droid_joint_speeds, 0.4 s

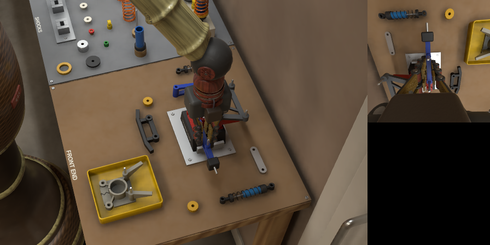R joints 7 36 29 72 0 43 56, 696 -82 89, 0 0 -100, -90 -44 0, 10. Torso joints 341. Camera 738 -822 1191, -7 57 -82, 99 15 2

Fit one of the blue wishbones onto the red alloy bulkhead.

[0.00, 0.01, 0.00, -0.01, 0.00, 0.01, 0.00, 0.80, 0.000]
